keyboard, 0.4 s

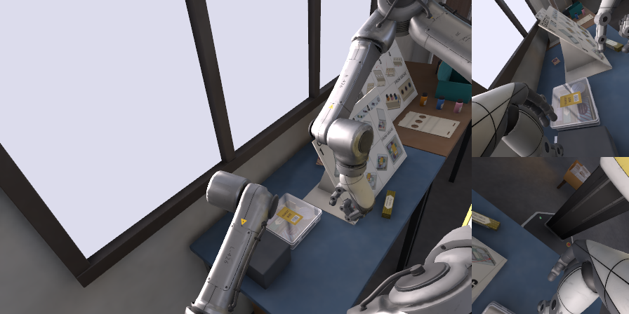R 191 629 568, -40 86 31, 59 50 -64, 21, tips 14 25 134, 16 77 135, 7 47 80, -11 44 71. L -30 629 562, 0 100 0, -34 0 -94, 36, tips 14 -25 134, 26 -77 136, 7 -77 135, -11 -43 71. Base. Camera 780, -9 59 80, 99 15 0

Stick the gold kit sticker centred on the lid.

esc
